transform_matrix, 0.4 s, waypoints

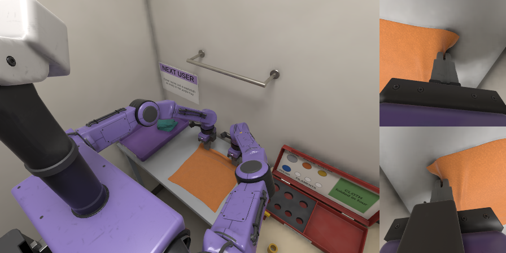R 617 -57 825, -2 0 -100, -100 5 2, 3. L 627 115 825, -1 0 -100, 100 -5 -1, 2. Base. Camera 34 -278 1638, 56 48 -68, 60 -80 -7
right matrix: -0.051 -0.999 -0.019 0.617 -0.999 0.051 0.000 -0.057 0.001 0.019 -1.000 0.825; gripper: 0.003
left matrix: 0.051 0.999 -0.015 0.627 0.999 -0.051 -0.001 0.115 -0.002 -0.015 -1.000 0.825; gripper: 0.002
base: 0.000 0.000 0.000

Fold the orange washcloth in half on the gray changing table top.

right matrix: -0.051 -0.998 -0.019 0.617 -0.999 0.052 -0.001 -0.057 0.002 0.019 -1.000 0.829
left matrix: 0.054 0.998 -0.025 0.627 0.999 -0.053 0.008 0.115 0.007 -0.025 -1.000 0.829; gripper: 0.001
